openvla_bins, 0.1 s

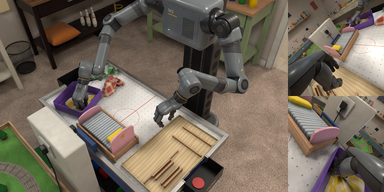R -330 61 1471, 5 73 69, -43 64 -64, 0, tips 16 38 125, 24 54 126, 6 54 125, -13 48 121. L 97 107 1218, 4 73 68, 96 -22 18, 30, tips 17 -24 123, 26 -70 124, 6 -70 124, -15 -70 121. Base. Camera 1070, -4 -72 -69

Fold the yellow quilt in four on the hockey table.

128 126 126 128 128 128 0 128 128 128 128 128 128 128 128 128 128 128 128 128 128 128 128 128 128 80 128 128 128 128 128 128 128 128 128 128 128 128 128 128 128
